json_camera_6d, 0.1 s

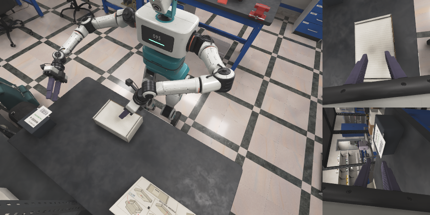R -612 -54 853, 1 96 -27, 11 27 96, 30. L -194 28 815, -56 39 73, 40 -64 65, 50. Base. Camera 847, 6 -52 -85
{"right": {"position": [-0.612, -0.054, 0.853], "rotation": [-0.993, 0.041, 0.106, 0.113, 0.272, 0.956], "gripper": 0.030}, "left": {"position": [-0.194, 0.028, 0.815], "rotation": [-0.725, -0.657, -0.205, 0.398, -0.644, 0.654], "gripper": 0.050}, "base": [0.000, 0.000, 0.000]}

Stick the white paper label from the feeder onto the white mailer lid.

{"right": {"position": [-0.611, -0.054, 0.853], "rotation": [-0.994, 0.040, 0.105, 0.112, 0.272, 0.956], "gripper": 0.030}, "left": {"position": [-0.187, 0.066, 0.786], "rotation": [-0.633, -0.646, -0.427, 0.367, -0.735, 0.570], "gripper": 0.010}, "base": [0.000, 0.000, 0.000]}
